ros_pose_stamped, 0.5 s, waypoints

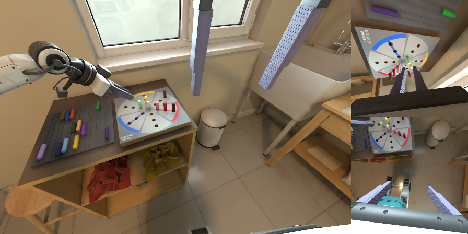R 342 -147 324, 0 0 -100, 0 -100 0, 128. L 621 118 132, 46 -44 -77, 81 56 16, 24. Base. Camera 150 -12 449, 70 -10 -71, -15 -99 0
right_pose: {position: {x: 0.3425, y: -0.1471, z: 0.3239}, orientation: {x: -1.000, y: 0.000, z: 0.000, w: 0.000}}
right_gripper: {position: 0.1280}
left_pose: {position: {x: 0.6207, y: 0.1180, z: 0.1320}, orientation: {x: 0.461, y: 0.821, z: -0.086, w: 0.326}}
left_gripper: {position: 0.0244}
base: {forward: 0.0000, left: 0.0000, turn_left: 0.000}

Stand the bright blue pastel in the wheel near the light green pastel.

right_pose: {position: {x: 0.3425, y: -0.1471, z: 0.3240}, orientation: {x: -1.000, y: 0.000, z: 0.000, w: 0.000}}
left_pose: {position: {x: 0.6257, y: 0.2658, z: 0.1475}, orientation: {x: 0.751, y: 0.621, z: 0.126, w: 0.187}}
base: {forward: 0.0001, left: 0.0000, turn_left: 0.000}
